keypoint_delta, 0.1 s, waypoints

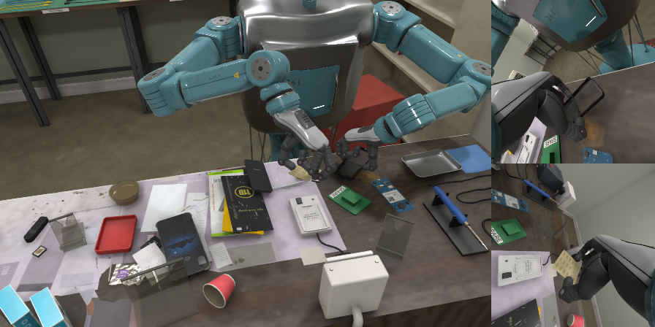R 90 493 552, -15 96 -22, 77 -3 -63, 24, tips 17 20 107, 17 74 107, 6 44 66. L 256 631 749, -8 100 -5, 77 3 -64, 32, tips 15 -15 112, 16 -78 112, 6 -45 63. Base. Camera 646, -3 63 77, 100 5 0

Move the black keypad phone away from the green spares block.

R501501501510498488488499507t499502499i500497499m500500500 L501512501488499508511501489t500497500i500503499m500500500 B500500500
